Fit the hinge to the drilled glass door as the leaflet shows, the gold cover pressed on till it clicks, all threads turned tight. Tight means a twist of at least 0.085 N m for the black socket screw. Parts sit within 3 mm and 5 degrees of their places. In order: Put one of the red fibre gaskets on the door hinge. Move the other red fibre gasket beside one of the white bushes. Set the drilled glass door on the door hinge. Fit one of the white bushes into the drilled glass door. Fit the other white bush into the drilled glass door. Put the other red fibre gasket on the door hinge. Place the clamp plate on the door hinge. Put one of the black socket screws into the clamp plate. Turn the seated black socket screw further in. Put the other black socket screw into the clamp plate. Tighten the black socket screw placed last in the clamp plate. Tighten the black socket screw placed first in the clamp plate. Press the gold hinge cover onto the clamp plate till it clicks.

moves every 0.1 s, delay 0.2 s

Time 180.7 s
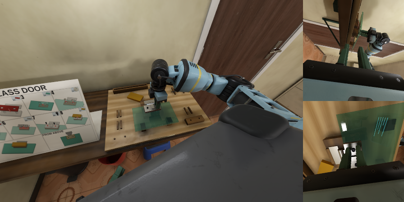C548 R510608341500600500535500406014e585567328 L471618271540499592499400499024e394600170 E473548

R500499500500442500500
R500500500500441500500
R500500500501441501500
R500500500501442501500
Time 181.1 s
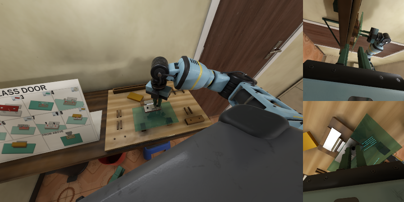C548 R510606341500600499593500463014e585564329 L471618271540499592499400499024e394600170 E473548

R500500500500441500500
R500500500500441500500e501492502
R500500500500441500500
R500500500500442500500
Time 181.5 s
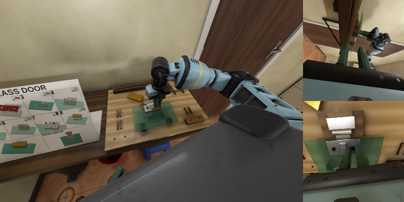C548 R510606341500600500588500548014e586562329 L471618271540499592499400499024e394600170 E473548

R500500500500442500500
R500500500501441500500
R500500500500441501500
R500500500500441500500
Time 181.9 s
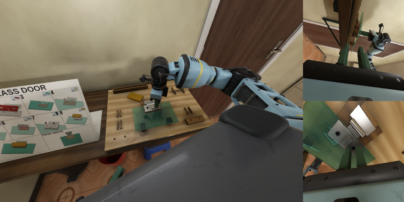C548 R510605341500600499519501598014e586559330 L471617271540499592499400499024e394600170 E473548

R500500501500441500500
R500500500500441500500e501493501
R500500500500441500500
R500499500500442500500
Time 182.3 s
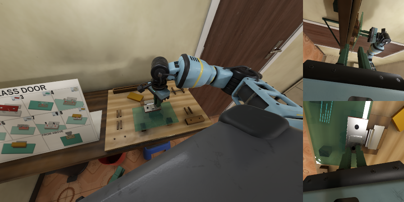C548 R510605341500600500435500576014e586558330 L471617271540499592499400499024e394600170 E473548

R500500500500441500500
R500500500500441501500
R500500500500441500500
R500500500501441500500
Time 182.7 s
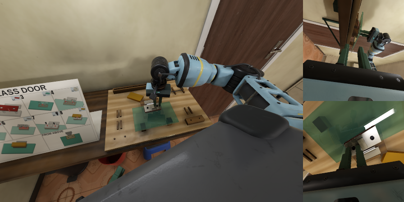C548 R510605341500600500400500498014e586556330 L471617271540499592499400499024e394600170 E473548

R500500500500442500500
R500500500500441500500e501494500
R500502500500454500500
R500506500500478500500
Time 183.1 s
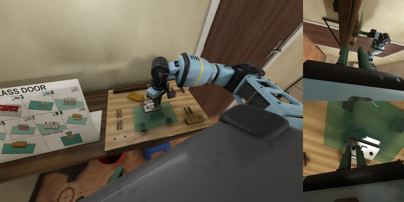C548 R510605341500600500438500421014e586555330 L471617271540499592499400499024e394600170 E473548

R500508499
R500504500
hold
R500500500
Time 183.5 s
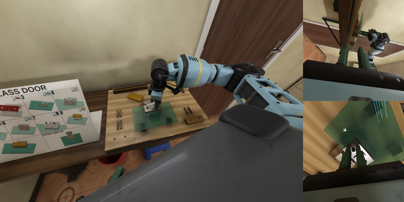C548 R510608342500600499476499403014e586555330 L471618272540499592499400499024e394600170 E473548

hold
R500500500500500500486
hold
hold
hold
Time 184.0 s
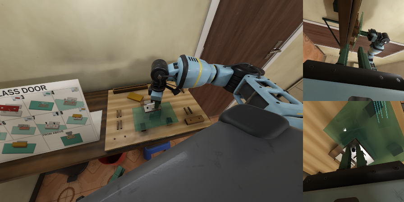C548 R510608342500600499476499403013e586555330 L471618272540499592499400499024e394600170 E473548

R500500500500512500500
R500500500500534500500
R500500500500549500500
R500500500500554500500
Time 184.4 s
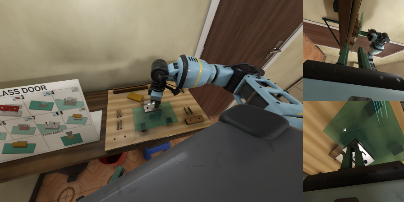C548 R510608342500600499469499405008e586556330 L471618272540499592499400499024e394600170 E473548

R500500501500555500500
R500500501500555500500e500501500
R500500501500555500500
R500500501500555500500
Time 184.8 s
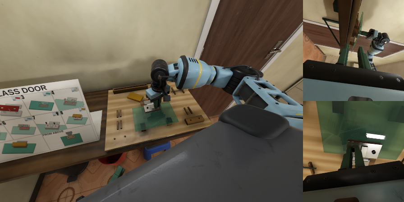C548 R510608341500600500411500454008e586558330 L471618272540499592499400499024e394600170 E473548

R500499501500554500500
R500499501500555500500
R501499501500555500500
R501499501500554500500e501501500
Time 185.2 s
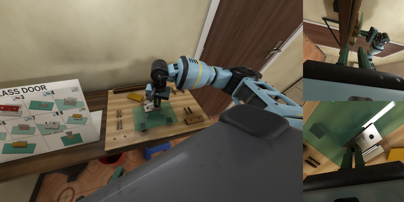C548 R510608341500600500406500534008e586559330 L471618272540499592499400499024e394600170 E473548

R501499501500554500500
R501499501500555500500
R501499500500555500500
R501499500500554500500
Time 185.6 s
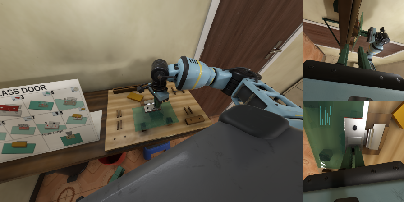C548 R510608341500600499461500592008e586560330 L471618271540499592499400499024e394600170 E473548

R501499500500554500500
R501499500499555499500e499501500
R501499500499555499500
R501499500500554500500
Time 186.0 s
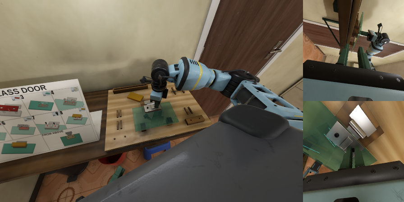C548 R510608341499600500541500591008e586562329 L471617271540499592499400499024e394600170 E473548

R501499500500554500500
R501499500500555500500
R501499500499555499500
R500500500500491500500
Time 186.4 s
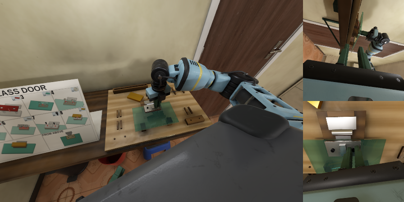C548 R510608341499600500595501532008e586564329 L471618271540499592499400499024e394600170 E473548

hold
hold
hold
hold
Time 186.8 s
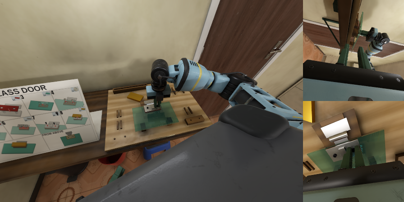C548 R510608342499600500599501517008e586564329 L471618271540499592499400499024e394600170 E473548

R500500500500520500500
R500500500499542500500
R500500500499550500500
R500500500500550500500
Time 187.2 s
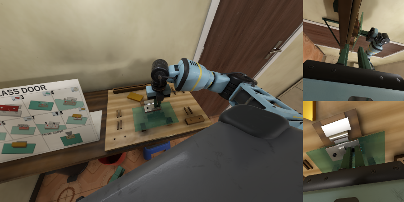C548 R510608341499600500600501509009e586565329 L471618271540499592499400499024e394600170 E473548

R500500500500551500500e500503499
R500500500499547500500
R500500500499530500500
R500500500500511500500
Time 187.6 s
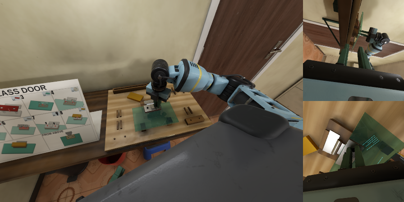C548 R510608341499600500579501438009e585567328 L471618271540499592499400499024e394600170 E473548

hold
hold
R500500500500500500510
R500500500500500500505
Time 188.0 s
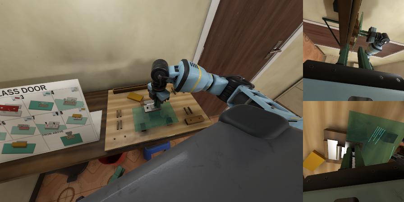C548 R510608341499600500560500420008e585568328 L471618271540499592499400499024e394600170 E473548

hold
hold
hold
hold
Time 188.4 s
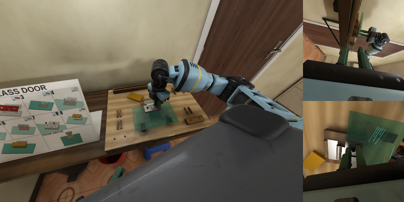C548 R510608341499600500560500420013e585568328 L471618271540499592499400499024e394600170 E473548

R499489501501498500500
R498480502501496500540e498486505
R493481506504488500540e495484506
R488490511507480501540
R486496513508476501534
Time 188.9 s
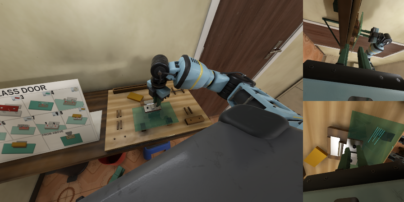C548 R509603342499600501564502423024e584565329 L471618271540499592499400499024e394600170 E473548

R485499514508475501500
R484500514508474501500
R485501514509475501500
R484501514509475501500
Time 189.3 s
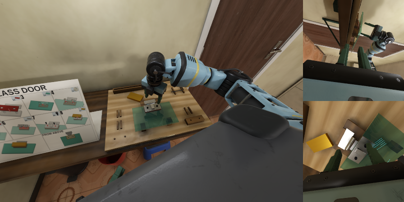C548 R503601348496599512587510451066e581562331 L471618271540499592499400499024e394600170 E473548

R484500513509474501500
R484500513508475501500
R484500513508475501500
R484500513509475501500
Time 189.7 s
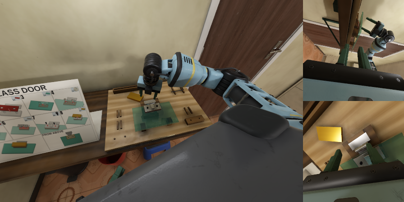C548 R496601354488597522598515489066e579561331 L471618271540499592499400499024e394600170 E473548

R484501513509475502500
R484501512508475502500
R485500512508475501500
R484500512509475501500e499496501
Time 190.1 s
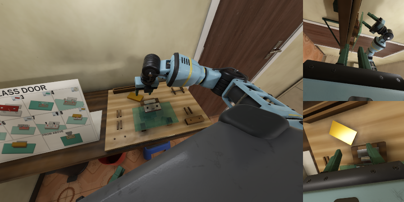C548 R489602360477594527595515529066e577561332 L471618271540499592499400499024e394600170 E473548

R483500511509475501500
R484500511509474501500
R484501511508474501500
R485502511508476501500
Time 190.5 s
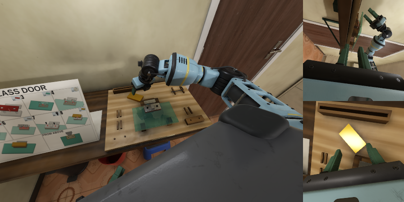C548 R482602365466590528577510564066e576560332 L471618272540499592499400499024e394600170 E473548

R486504510508478501500
R490506507506483501500
R494508504503489501500
R497506502
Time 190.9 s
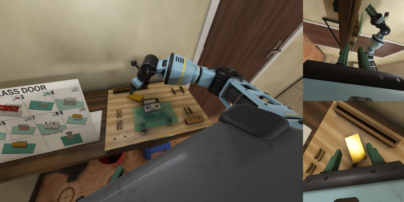C548 R476603370456586524550502587066e574561332 L471618271540499592499400499024e394600170 E473548

R499502501501499500500
hold
hold
R501509499500498500500
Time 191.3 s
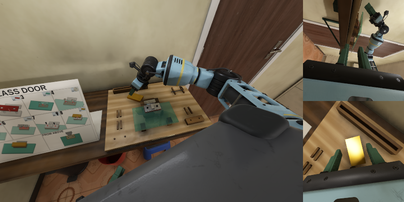C548 R475605370454586523544500590066e573562332 L471618271540499592499400499024e394600170 E473548

R501519498500496500500
R501525499
R500525500
R500521500
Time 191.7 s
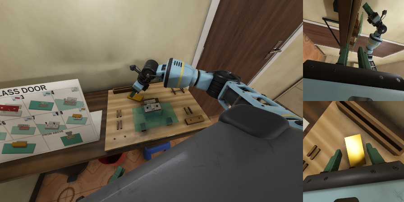C548 R475610370453586521541500591066e573564332 L471618271540499592499400499024e394600170 E473548

R500515499
R500507500
R500503500
hold
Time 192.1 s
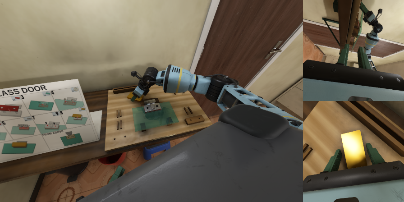C548 R475618370453586521541500591066e573568330 L471618271540499592499400499024e394600170 E473548

R500500500500500500474
hold
hold
hold
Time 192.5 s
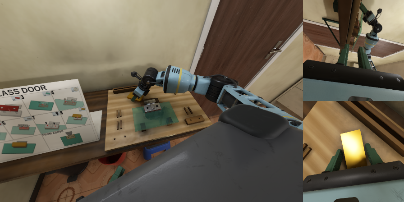C548 R475619370453586521541500591053e573568330 L471618271540499592499400499024e394600170 E473548

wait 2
R500489500
R500477499500499500500
R504465495500497500500
R510461490500494500500
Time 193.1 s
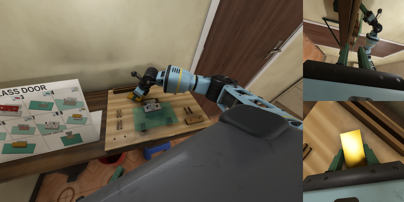C548 R475617370453586521541500591050e573568330 L471618271540499592499400499024e394600170 E473548

R518471481500488500500
R524486474499484500500e530491496
R528496470499482500500e533494493
R528498470500481500500
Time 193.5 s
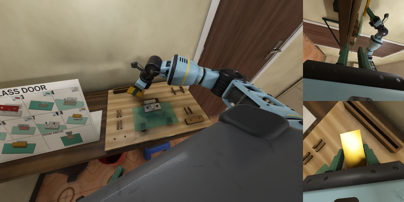C548 R479603365451585517531500595050e579562331 L471618272540499592499400499024e394600170 E473548

R528498470500481500500
R528499470499481499500
R527499471499482500500
R525500473499483500500
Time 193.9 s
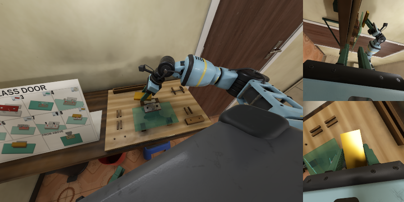C548 R491601352448585503505500600050e593560327 L471618271540499592499400499024e394600170 E473548

R519504480500487500500
R512507488500492500500
R505506494
hold
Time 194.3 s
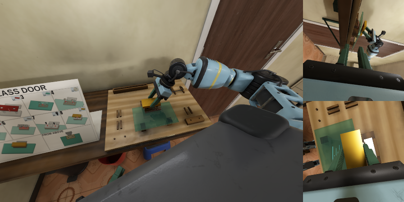C548 R501601341449585490480500598050e603559323 L471618271540499592499400499024e394600170 E473548

hold
hold
R500501501
hold
R501502501500499500500
